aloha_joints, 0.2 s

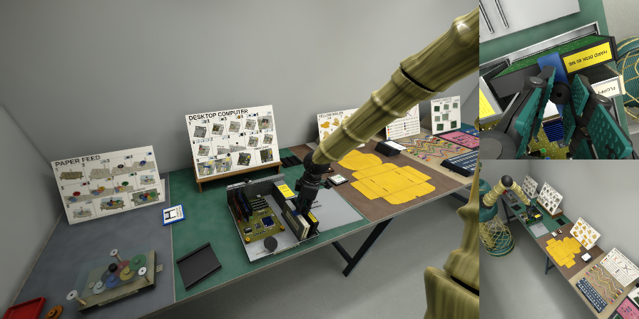R joints 148 25 -3 125 -47 -27 143, 577 -361 137, 0 1 -100, -90 44 0, 21. Torso joints 721. Base. Head -10 35. Camera 136 -17 726, 81 -14 -57, -17 -98 0
[2.578, 0.444, -0.056, 2.183, -0.815, -0.467, 2.488, 0.19, 0.721, 0.000, 0.000, 0.000, -0.174, 0.612]

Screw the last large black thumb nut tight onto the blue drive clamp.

[2.579, 0.443, -0.054, 2.184, -0.813, -0.467, 2.488, 0.29, 0.721, 0.000, 0.000, 0.000, -0.172, 0.611]
